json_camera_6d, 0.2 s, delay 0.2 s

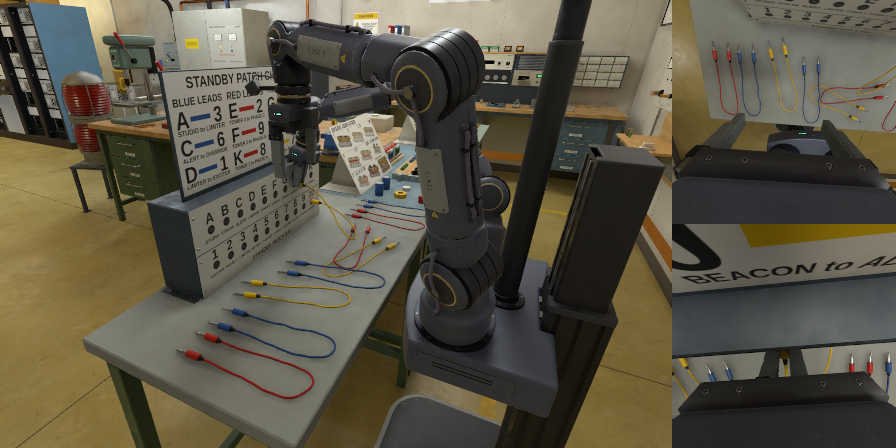R -115 -130 1140, -22 83 51, 44 -38 81, 13. L -81 -123 752, -1 90 43, 44 -38 81, 110. Base. Camera 544, 1 -90 -43
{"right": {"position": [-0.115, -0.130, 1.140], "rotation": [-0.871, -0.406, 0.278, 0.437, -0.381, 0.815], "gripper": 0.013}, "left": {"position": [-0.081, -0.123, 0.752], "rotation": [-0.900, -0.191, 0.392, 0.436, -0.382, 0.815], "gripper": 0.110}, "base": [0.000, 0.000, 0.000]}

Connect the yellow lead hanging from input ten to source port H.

{"right": {"position": [-0.119, -0.132, 1.142], "rotation": [-0.863, -0.430, 0.266, 0.440, -0.380, 0.814], "gripper": 0.000}, "left": {"position": [-0.081, -0.123, 0.752], "rotation": [-0.900, -0.191, 0.392, 0.436, -0.382, 0.815], "gripper": 0.110}, "base": [0.000, 0.000, 0.000]}
